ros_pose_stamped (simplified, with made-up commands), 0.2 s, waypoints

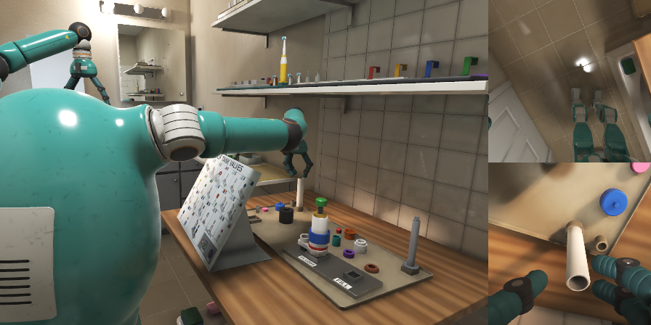R 549 -601 173, 17 -16 -97, 67 75 -1, 36, tips 0 -27 145, 12 26 147, -12 26 147. L 492 193 442, 0 0 -100, 0 -100 0, 126, tips 0 75 145, 12 -74 147, -12 -74 147. Base. Camera -646 -381 463, 98 0 -21, 0 -100 1
right_pose: {position: {x: 0.5489, y: -0.6009, z: 0.1729}, orientation: {x: 0.353, y: 0.928, z: -0.048, w: 0.107}}
right_gripper: {position: 0.0356}
right_thumb: {thumb_x: 0.0000, thumb_y: -0.0268, thumb_z: 0.1452}
right_index: {index_x: 0.0115, index_y: 0.0258, index_z: 0.1466}
right_middle: {middle_x: -0.0115, middle_y: 0.0260, middle_z: 0.1468}
left_pose: {position: {x: 0.4922, y: 0.1927, z: 0.4419}, orientation: {x: 1.000, y: 0.000, z: 0.000, w: 0.001}}
left_gripper: {position: 0.1261}
left_thumb: {thumb_x: 0.0000, thumb_y: 0.0751, thumb_z: 0.1454}
left_index: {index_x: 0.0115, index_y: -0.0740, index_z: 0.1465}
left_middle: {middle_x: -0.0115, middle_y: -0.0740, middle_z: 0.1465}
base: {forward: 0.0000, left: 0.0000, turn_left: 0.000}

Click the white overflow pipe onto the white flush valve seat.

right_pose: {position: {x: 0.5715, y: -0.6153, z: 0.1739}, orientation: {x: 0.299, y: 0.946, z: -0.046, w: 0.120}}
right_gripper: {position: 0.0362}
right_thumb: {thumb_x: 0.0000, thumb_y: -0.0269, thumb_z: 0.1453}
right_index: {index_x: 0.0115, index_y: 0.0259, index_z: 0.1467}
right_middle: {middle_x: -0.0115, middle_y: 0.0262, middle_z: 0.1469}
left_pose: {position: {x: 0.4921, y: 0.1927, z: 0.4419}, orientation: {x: 1.000, y: 0.000, z: 0.000, w: 0.002}}
base: {forward: -0.0001, left: 0.0000, turn_left: 0.000}
